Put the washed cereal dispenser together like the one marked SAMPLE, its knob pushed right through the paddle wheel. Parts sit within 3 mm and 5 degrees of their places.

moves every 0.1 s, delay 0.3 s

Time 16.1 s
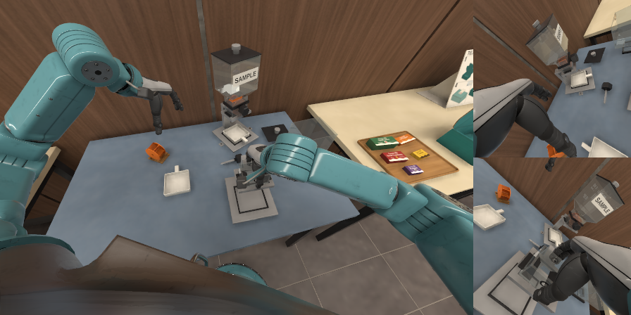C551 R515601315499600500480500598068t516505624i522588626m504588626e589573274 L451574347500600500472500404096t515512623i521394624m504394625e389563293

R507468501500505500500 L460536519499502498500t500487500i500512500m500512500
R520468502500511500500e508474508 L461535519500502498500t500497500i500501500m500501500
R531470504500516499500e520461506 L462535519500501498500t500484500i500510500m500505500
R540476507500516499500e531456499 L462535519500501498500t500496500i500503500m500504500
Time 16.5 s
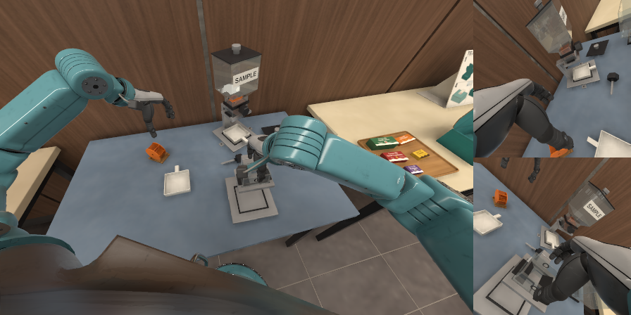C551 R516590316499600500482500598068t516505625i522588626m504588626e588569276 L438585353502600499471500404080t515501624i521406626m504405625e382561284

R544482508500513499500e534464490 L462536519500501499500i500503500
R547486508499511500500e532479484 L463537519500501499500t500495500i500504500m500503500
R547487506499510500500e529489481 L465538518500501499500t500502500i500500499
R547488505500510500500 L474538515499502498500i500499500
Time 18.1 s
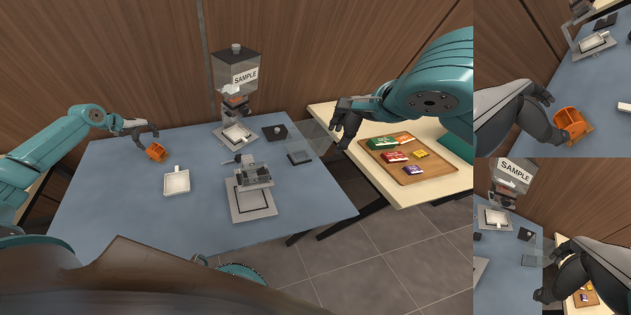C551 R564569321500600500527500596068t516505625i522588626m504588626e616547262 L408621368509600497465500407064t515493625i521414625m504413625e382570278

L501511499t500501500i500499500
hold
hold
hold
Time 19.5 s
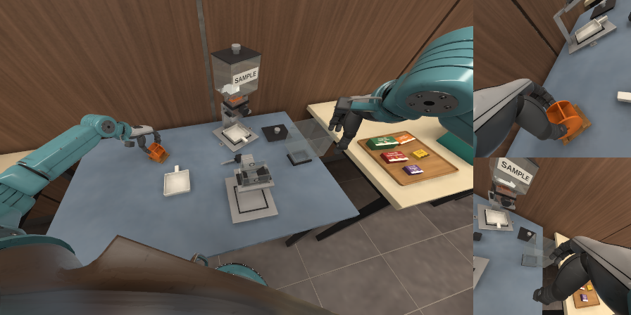C551 R563569321500600500527500596068t516505625i522588626m504588626e616547262 L409629368501600500464500407040t515481624i521426625m504426625e383573276

L500492500
L500485500
L500478500
L500475500t503464487i500525492m501513496
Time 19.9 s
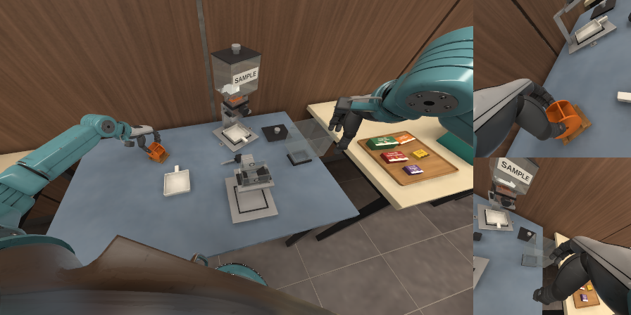C551 R563569321500600500527500596068t516505625i522588626m504588626e616547262 L409628368501600500464500407037t515479624i521426625m504426625e383573276

L500476501t502465488i500524493m501512496
L500485500t502466488i500523493
L500494500t502467489i500523494
Lm501511497
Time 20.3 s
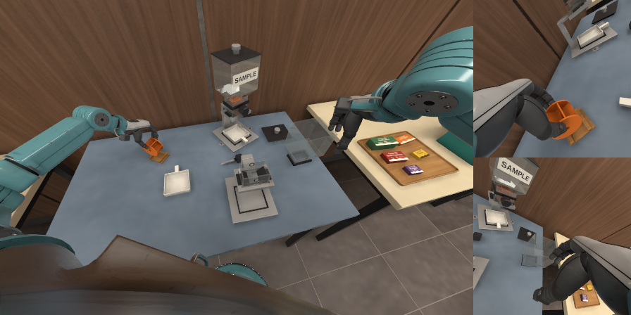C551 R563569321500600500527500596068t516505625i522588626m504588626e616547262 L409619368501600500464500407037t516479624i520427625m504427625e380568277

Lt502468490i500522494
hold
L509494495500507500500t501469490i499521494
L526483487500519500500t501470490i499521494
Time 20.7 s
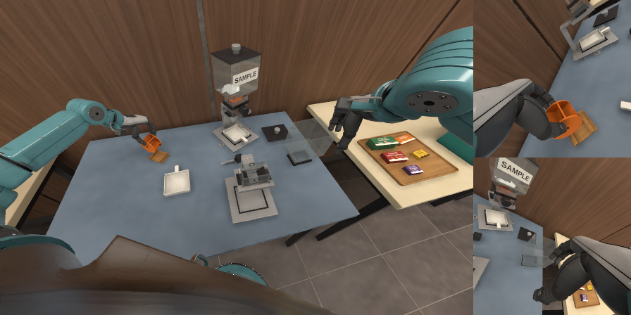C551 R563569321500600500527500596068t516505625i522588626m504588626e616547262 L409616368501600500464500407038t516479624i521427625m504427625e380567277

L538474480500528500500t502470491
L542471478500531500500
L542471477500531500500t503469490
L542472477499531499500
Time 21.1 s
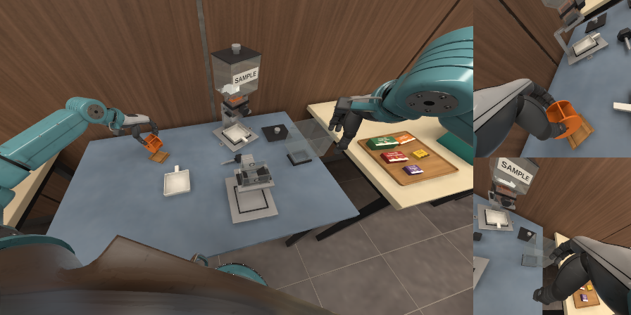C551 R563569321500600500527500596068t516505625i522588626m504588626e616547262 L414613366501600500453500412038t515479624i521427625m505426625e380566277

L543472478499531499500
L543472478500532499500
L543472478500532500500
L544471478499531500500
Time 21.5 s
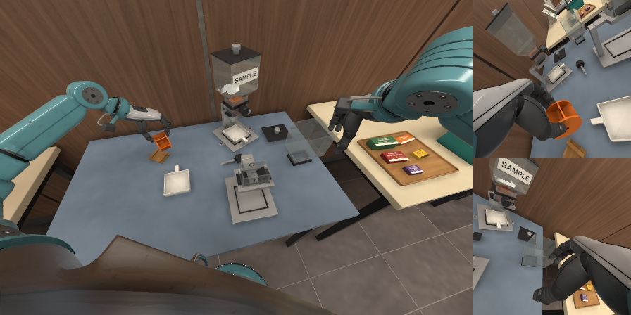C551 R563569321500600500527500596068t516505625i522588626m504588626e616547262 L431601356500600500420500440038t515480624i521427625m505426625e380564280

L544471479499531499500
L544472479500531499500
L545472480500531500500
L545472480500531500500e540492536
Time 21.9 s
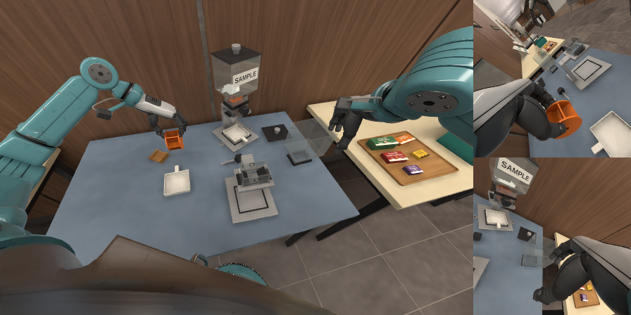C551 R563569321500600500527500596068t516505625i522588626m504588626e616547262 L449589347500600499402500482038t515480624i521427625m505426625e389566291

L546472481499531500500e537481533
L546474481499530499500e535473530
L546478480500530499500e536470527
L545484479500530499500e538471523
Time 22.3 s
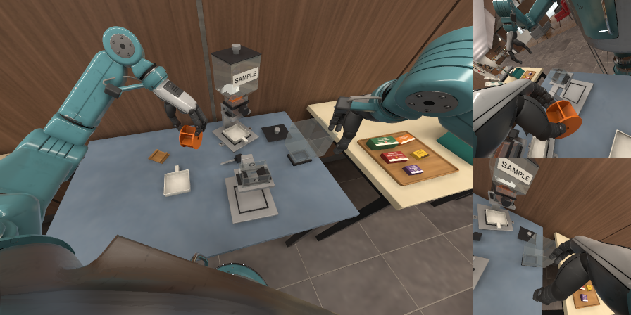C551 R563569321500600500527500596068t516505625i522588626m504588626e616547262 L470576337500600500406500533038t515480624i521427625m505426625e408563309

L544490479500530500500e542475519
L544496478500530500500e544479515
L543503477499531499500e545483511
L542509477499531499500e547486507
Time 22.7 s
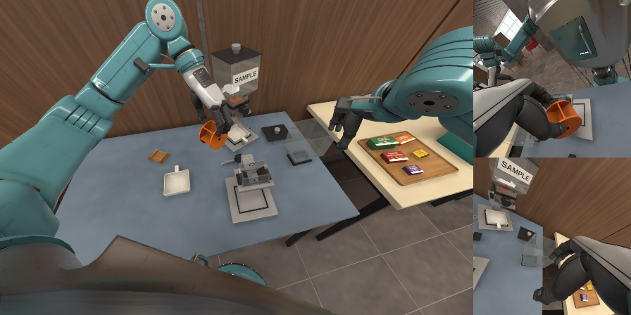C551 R563569321500600500527500596068t516505625i522588626m504588626e616547262 L487568330500600499426500567038t515480624i521427625m505426625e419554317

L537515479500527499500e541490503
L528521483501520500500e532497500
L517519489500512500500t503468490i499522494m500512496e520503499
L507511496
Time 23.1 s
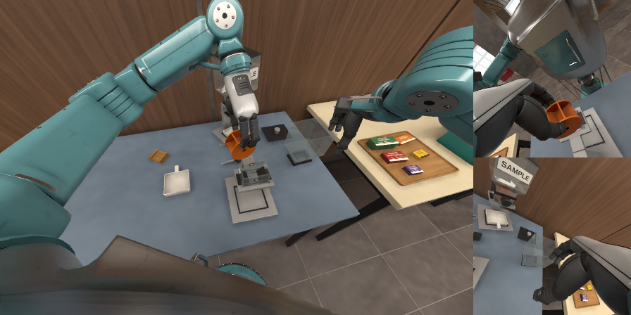C551 R563569321500600500527500596068t516505625i522588626m504588626e616547262 L506569320500600498463501593038t515480624i521427625m505426625e439546322

L501503500
hold
hold
L500504499501499499500
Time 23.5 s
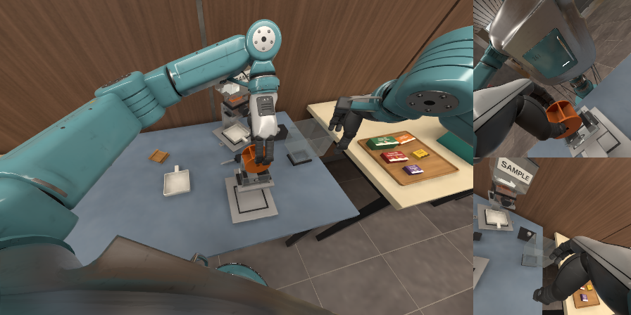C551 R563569321500600500527500596068t516505625i522588626m504588626e616547262 L514576315499600499482501598038t515480624i521427625m504426625e449545322

L500508499501498499500
L499511500500498499500
L499513500
L500517500
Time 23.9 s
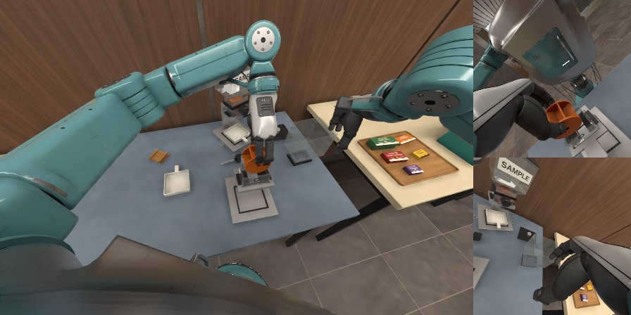C551 R563569321500600500527500596068t516505625i522588626m504588626e616547262 L514576315500600499482501598038t515480624i520427625m504427625e448546322

L501521500
L500521500
L500519500
L500515500
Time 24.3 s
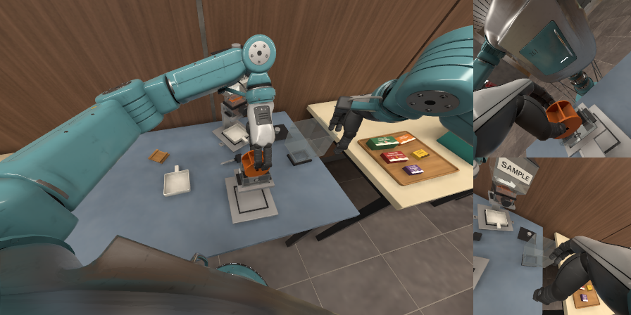C551 R563569321500600500527500596068t516505625i522588626m504588626e616547262 L514582315501600499480501598038t515480624i520427625m504427625e447549322

L500511500
hold
L500502500
hold
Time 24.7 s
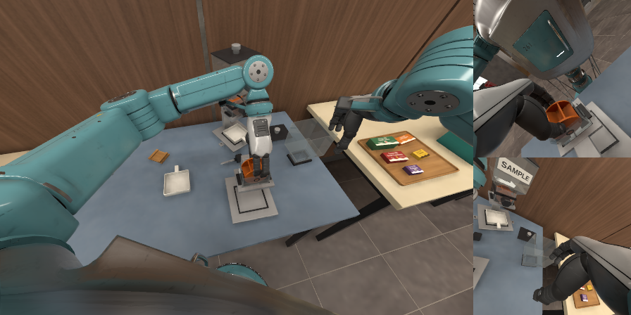C551 R563569321500600500527500596068t516505625i522588626m504588626e616547262 L514590315501600499480501598038t515480624i520427625m504427625e446554321

hold
Lt503473492i500518495m500509497
Lt503477496i500509498m500507498
Lt502503503i501484499m500490499
Lt502534497i500459491m500469495
Lt505553485i500449484m500452487
L500500500t502545484m500455484
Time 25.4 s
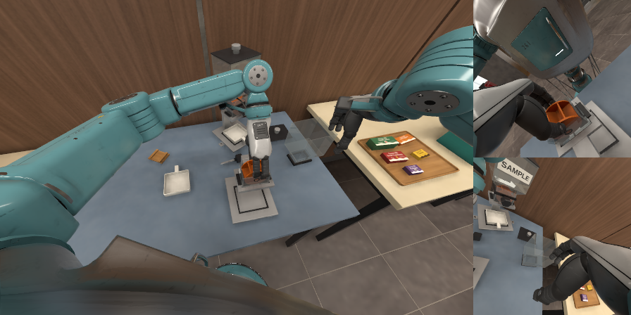C551 R563569321500600500527500596068t516505625i522588626m504588626e616547262 L514592315501600499480501598038t515480624i521427625m504426625e446554321

Lt495526485i500484491
Lt496510492i500493495
Li500496497
L500497500t500499501i500502502m500503503
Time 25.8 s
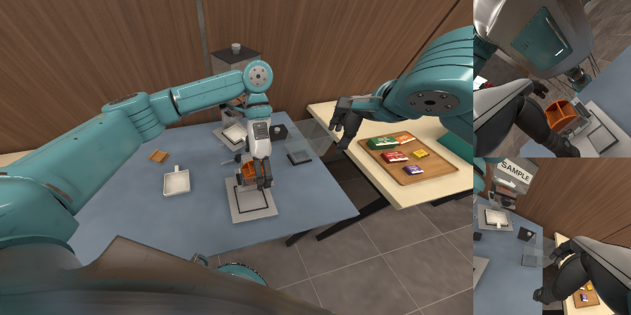C551 R563569321500600500527500596068t516505625i522588626m504588626e616547262 L514592315501600499480501598096t519525616i521378612m504381615e446554321

L498485501500499500500t500490508i500509508m500509508
L494472502500497501500t500487509i500512509m500512509e495484503
L479470507499490504500t500489507i500511508m500512509e480482503
L464477512498483506500i500506504m500505504e465487501
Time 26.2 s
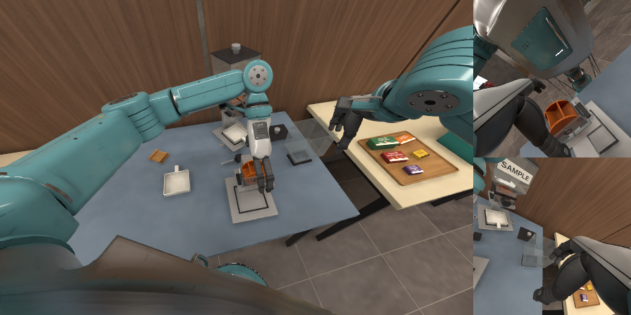C551 R563569321500600500527500596068t516505625i522588626m504588626e616547262 L514591315501600499480501598096t515535609i521372608m504371609e446554321

L455492517497478508500t500499501i501500500m501500500e455496497
L453505519496475508500i500505502m500503500e454502493
L455517520495474508500t500507495i500502501m500502501e455506490
L456523520494474508500t500502499i500501501m500502502e458507487
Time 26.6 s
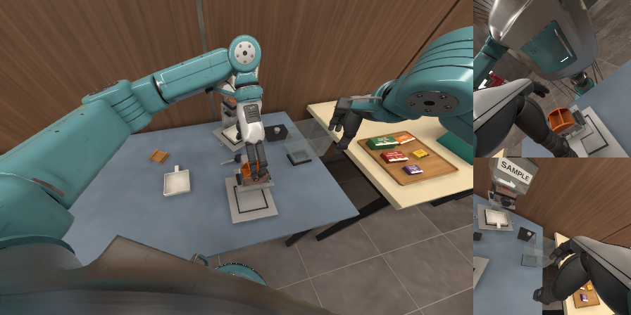C551 R563569321500600500527500596068t516505625i522588626m504588626e616547262 L505581318496600498466500594096t515521618i521385618m504384620e438549322

L456528520493475508500t500494502i499500500m500499500
L457529521493475507500t500481507i500509503m500504501
L457531519493474506500t500499500i500499500m500501500
L458532518493474505500t500498501i500502501m500503501
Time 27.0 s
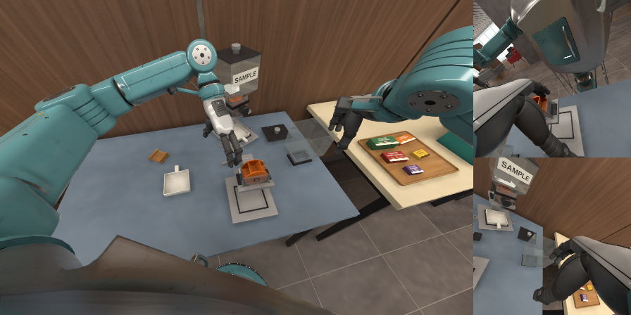C551 R563569321500600500527500596068t516505625i522588626m504588626e616547262 L486586326487598488434501575096t515525616i521387619m504385620e419550317

L458534516492474504500t500490502i500507502m500505501
L459535514491474504500t500502499i500499500m500499500
L460537512491474503500t500507497i500495498e480506484
L461539510491475502500
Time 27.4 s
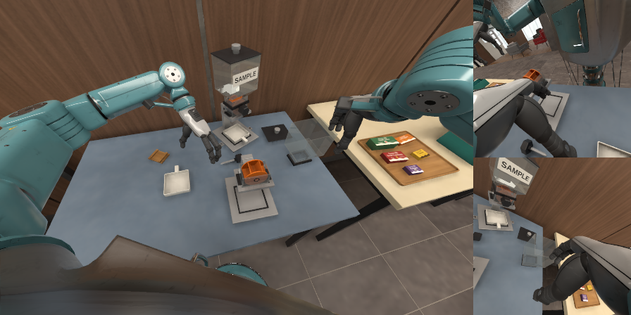C551 R563569321500600500527500596068t516505625i522588626m504588626e616547262 L468599333486595472411501545096t515517620i521388620m504387621e405554310

L461540508491475501500
L463541506492475500500m500499500
L470540504494479500500i500499500
L478536503495485500500
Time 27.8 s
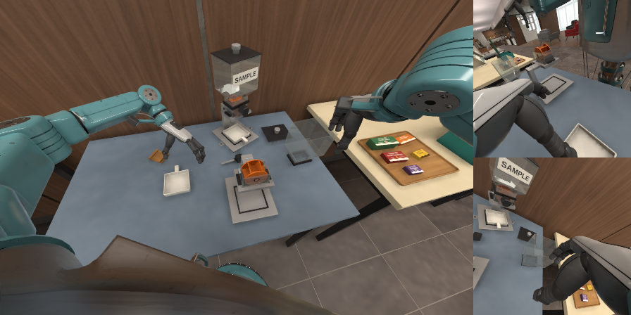C551 R563569321500600500527500596068t516505625i522588626m504588626e616547262 L451614338497589455400501509096t515519619i521387620m504386621e397558303

L489522502
L496508500500498500500
L500501500
hold
